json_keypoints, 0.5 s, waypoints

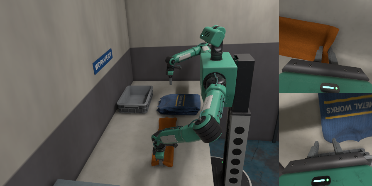R 390 -433 190, 0 0 -100, 0 100 0, 45. L 393 431 16, 1 -11 -99, -1 99 -11, 19. Base. Camera 229 1495 1016, 21 -88 -43, -98 -20 -9
{"right": {"points": [389.5, -433.5, 310.1, 389.8, -465.8, 190.1, 389.8, -401.1, 190.1]}, "left": {"points": [392.5, 444.5, 135.4, 393.2, 451.0, 14.0, 393.4, 412.0, 18.2]}, "base": [0.0, 0.0, 0.000]}

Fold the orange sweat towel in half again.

{"right": {"points": [389.7, -433.5, 310.2, 390.0, -465.7, 190.1, 389.9, -401.0, 190.2]}, "left": {"points": [392.5, 438.6, 133.1, 392.7, 440.7, 12.2, 392.9, 411.7, 15.2]}}
